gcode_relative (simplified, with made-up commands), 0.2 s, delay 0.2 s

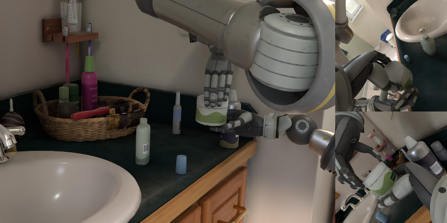R 520 36 956, 12 99 -2, 99 -12 1, 81, tips 13 -10 103, 18 89 104, 3 90 105, -11 90 102, -23 85 87. L 528 50 1010, 1 0 -100, 75 -66 0, 65, tips 12 -2 104, 18 -79 105, 4 -80 105, -10 -77 103, -23 -75 91. Camera -510 802 1318, 82 -50 -26, -51 -86 4

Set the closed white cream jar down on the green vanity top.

T2 G91 G1 X27.9 Y21.1 Z-20.1 A-0.1 B-0.3 C14.4 S49.7
